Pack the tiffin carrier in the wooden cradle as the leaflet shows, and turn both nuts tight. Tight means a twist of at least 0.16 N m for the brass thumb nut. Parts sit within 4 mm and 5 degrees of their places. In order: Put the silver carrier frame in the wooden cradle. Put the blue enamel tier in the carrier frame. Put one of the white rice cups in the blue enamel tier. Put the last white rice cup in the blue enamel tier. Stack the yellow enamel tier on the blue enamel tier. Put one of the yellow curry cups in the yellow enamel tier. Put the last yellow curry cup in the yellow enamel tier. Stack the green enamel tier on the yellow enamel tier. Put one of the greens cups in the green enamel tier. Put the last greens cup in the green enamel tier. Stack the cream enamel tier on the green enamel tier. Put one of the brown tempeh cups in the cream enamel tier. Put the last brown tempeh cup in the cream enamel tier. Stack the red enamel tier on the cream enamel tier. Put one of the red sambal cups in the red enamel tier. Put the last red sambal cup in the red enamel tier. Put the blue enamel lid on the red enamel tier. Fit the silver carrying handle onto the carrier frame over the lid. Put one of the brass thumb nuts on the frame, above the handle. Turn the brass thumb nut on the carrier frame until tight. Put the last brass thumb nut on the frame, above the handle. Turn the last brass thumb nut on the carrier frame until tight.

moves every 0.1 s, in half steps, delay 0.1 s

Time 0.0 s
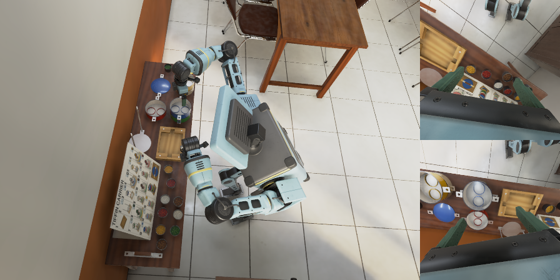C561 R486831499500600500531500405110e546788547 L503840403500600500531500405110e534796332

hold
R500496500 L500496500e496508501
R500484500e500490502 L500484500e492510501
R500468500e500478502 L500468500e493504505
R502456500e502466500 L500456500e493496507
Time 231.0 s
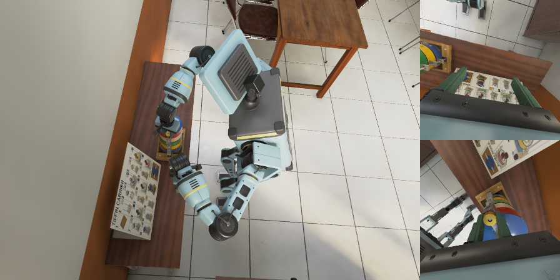C561 R473829436500600499406500533025e511750499 L491831377500600501495501400100e537785314

R501502502500500500510
R501502502500500500509
hold
hold
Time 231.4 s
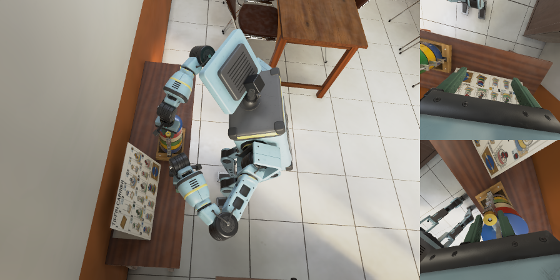C561 R473829437500600499406500534034e511750500 L491831377500600501495501400100e537785314

R499500498500492500500
R499502498500478500500
R500502500500456500500
R500500500500424500500e489514509
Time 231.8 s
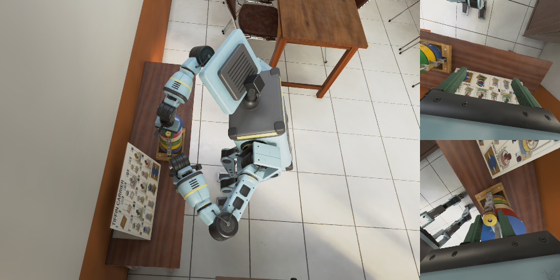C561 R473829436500600500401500517034e510752500 L491831377500600501495501400100e537785314

R500498500500402500500
R499500498499392498500
R500500500499390498500e485524513
R500500500500390500500
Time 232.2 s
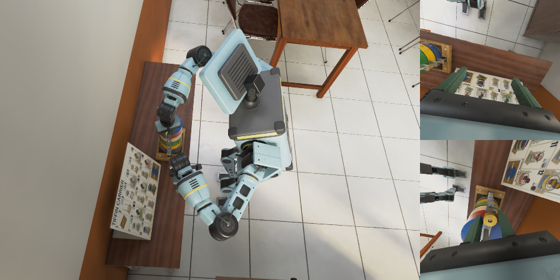C561 R473829436500600499425499434034e507756504 L491831377500600501495501400100e537785314

R500498500500390500500
R500500500500392500500e487524510
R499500498500392500500
R500500500499390498500e490520506
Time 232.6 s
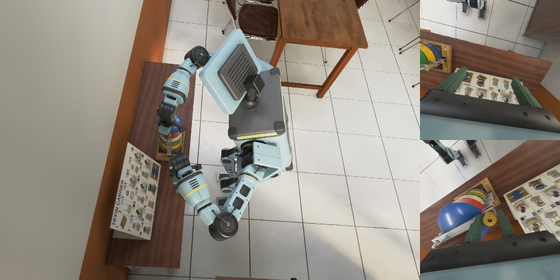C561 R473829436500600499497499400034e504762506 L491831377500600501495501400100e537785314

R500500500499390498500
R500500500500390500500
R500502500500390500500e493518504
R499500498500390500500
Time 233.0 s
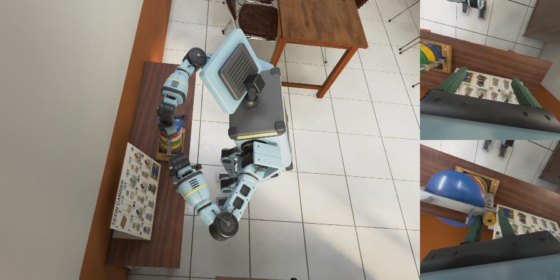C561 R473829436500600499571499430034e502766508 L491831377500600501495501400100e537785314

R500500500500390500500
R500500500500392500500e493520504
R500500500500392500500
R500500500500390500500e496512500
